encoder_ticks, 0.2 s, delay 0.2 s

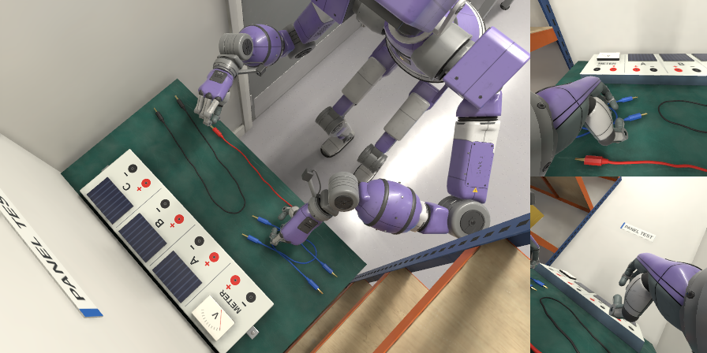R joints 40 17 15 127 58 -49 -25, 561 -204 133, 74 34 -57, 52 24 82, 11, tips 18 29 107, 18 65 107, 6 44 74, -10 40 66. L joints 90 42 -60 111 35 -70 92, 603 78 33, 17 -49 -86, -94 -33 0, 11, tips 17 -29 106, 18 -65 107, 6 -43 74, -10 -40 66. Torso joints 302. Base. Camera 760 210 1123, -20 -21 -96, -71 70 -1
2503,2242,2217,3488,2702,1495,1763,11,18,29,107,18,65,107,6,44,74,-10,40,66,3072,2522,1362,3307,2446,1255,3093,11,17,-29,106,18,-65,107,6,-43,74,-10,-40,66,302,0,0,2048

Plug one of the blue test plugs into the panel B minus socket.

2503,2243,2217,3487,2703,1495,1762,11,17,28,106,18,65,107,6,44,74,-10,40,66,3071,2504,1358,3293,2434,1255,3096,10,17,-28,106,17,-65,107,6,-44,75,-10,-40,67,302,0,0,2048
